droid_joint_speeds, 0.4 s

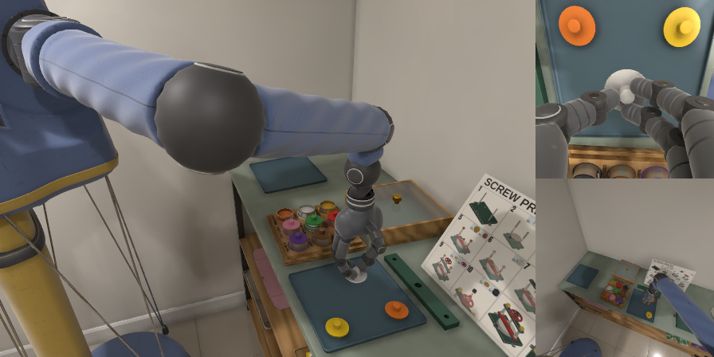R joints 87 91 -107 106 -70 -6 -50, 491 -717 108, 0 0 -100, -90 44 0, 5, tips 0 -17 176, 15 15 178, -15 7 177. Torso joints 873. Camera -100 -1161 749, 53 70 -47, 77 -63 -6

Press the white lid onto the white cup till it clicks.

[0.00, -0.28, 0.03, 0.20, -0.06, -0.07, 0.48, 1.00, 0.000, -0.003, 0.002, 0.000, 0.002, 0.002, 0.000, 0.003, 0.002, 0.006]
